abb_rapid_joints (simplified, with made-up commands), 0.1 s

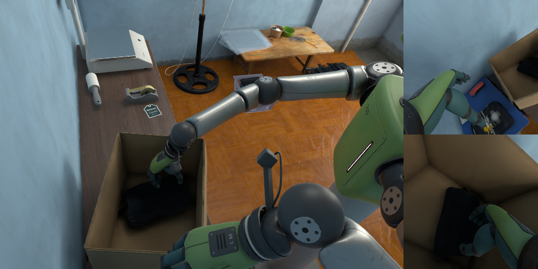R joints 75 -7 -84 47 64 -68 44, 625 134 109, -32 2 -95, 92 23 -31, 64, tips 15 5 124, 21 84 125, 4 84 125, -12 83 122, -28 85 110. L joints 3 104 22 112 87 -81 46, 453 452 442, 0 0 -100, -94 -34 0, 96, tips 15 12 123, 21 -106 124, 4 -106 125, -13 -107 122, -28 -104 102. Camera 462 607 925, 10 -66 -74, -96 -25 9
T_ROB_R: MoveAbsJ [75.2,-7.3,-83.7,46.5,64.4,-68.5,44.4], v10, fine, tool0;
T_ROB_R: g_MoveTo 64.1;
T_ROB_R: Set_thumb [14.8,5.2,123.9];
T_ROB_R: Set_index [21.1,84.3,125.1];
T_ROB_R: Set_middle [4.1,84.4,125.4];
T_ROB_R: Set_ring [-12.4,83.5,122.0];
T_ROB_R: Set_little [-27.7,85.3,109.6];
T_ROB_L: MoveAbsJ [2.5,104.2,22.4,112.2,86.5,-81.0,46.2], v10, fine, tool0;
T_ROB_L: g_MoveTo 96.0;
T_ROB_L: Set_thumb [15.0,12.0,123.1];
T_ROB_L: Set_index [21.1,-105.6,124.2];
T_ROB_L: Set_middle [3.9,-106.2,125.3];
T_ROB_L: Set_ring [-12.6,-106.9,121.5];
T_ROB_L: Set_little [-28.1,-104.4,102.2];

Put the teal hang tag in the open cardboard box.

T_ROB_R: MoveAbsJ [79.7,-5.6,-83.7,51.4,65.9,-72.4,46.9], v300, fine, tool0;
T_ROB_R: g_MoveTo 60.3;
T_ROB_R: Set_thumb [14.6,9.3,124.0];
T_ROB_R: Set_index [21.1,84.6,125.1];
T_ROB_R: Set_middle [3.9,85.2,125.3];
T_ROB_R: Set_ring [-12.3,84.6,122.1];
T_ROB_R: Set_little [-27.2,86.4,109.3];
